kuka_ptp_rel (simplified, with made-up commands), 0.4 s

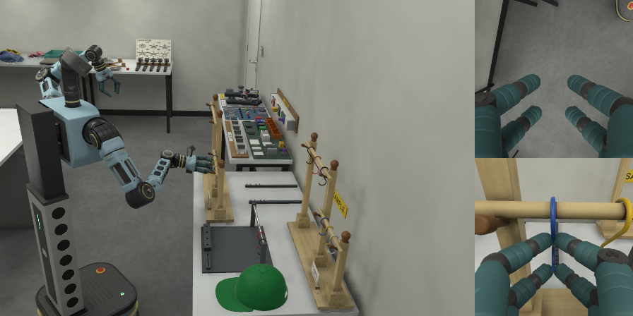R joints 8 36 -30 114 138 77 -14, 553 -342 202, 79 -59 -17, -60 -80 2, 0, tips 19 -9 131, 19 8 131, -19 8 131, -19 -9 131. L joints 145 75 -100 124 113 -101 39, 372 270 453, 34 -8 -94, -92 21 -34, 25, tips 18 21 131, 19 -21 131, -19 -21 131, -19 20 131. Torso joints 703. Base. Camera -606 -1681 1060, 64 65 -42, 73 -69 5

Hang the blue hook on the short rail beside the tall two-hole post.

R: PTP_REL {A1 -0.51, A2 -0.05, A3 -0.20, A4 0.78, A5 -0.43, A6 0.56, A7 -0.03}
R: GRIP(4.9)
R: SET_thumb({thumb_x 0.1, thumb_y -5.3, thumb_z 0.2})
R: SET_index({index_x 1.0, index_y 8.5, index_z 2.0})
R: SET_middle({middle_x 1.0, middle_y 8.9, middle_z 2.1})
R: SET_ring({ring_x 0.0, ring_y -9.3, ring_z 2.2})
L: GRIP(25.6)
